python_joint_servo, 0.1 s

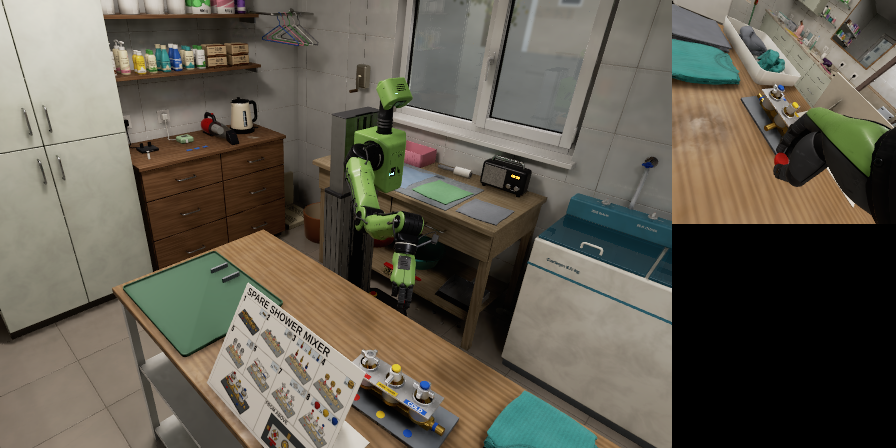R joints 61 36 56 -88 27, 634 -552 998, 0 0 -100, 58 -82 0, 16, tips 15 33 124, 23 64 126, 6 64 125, -11 43 56. Torso joints 637. Base. Camera 1208 -1401 1775, -63 62 -47, 69 73 3
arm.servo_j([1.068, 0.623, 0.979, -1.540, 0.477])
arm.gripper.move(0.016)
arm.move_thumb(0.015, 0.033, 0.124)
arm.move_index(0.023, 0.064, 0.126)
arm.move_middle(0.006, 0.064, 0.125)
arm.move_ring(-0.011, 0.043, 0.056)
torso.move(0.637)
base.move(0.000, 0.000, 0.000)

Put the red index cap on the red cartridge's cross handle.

arm.servo_j([1.067, 0.625, 0.978, -1.538, 0.477])
arm.gripper.move(0.001)
arm.move_thumb(0.015, 0.046, 0.120)
arm.move_index(0.022, 0.058, 0.124)
arm.move_middle(0.006, 0.057, 0.123)
arm.move_ring(-0.010, 0.043, 0.056)
base.move(0.052, -0.002, -0.070)
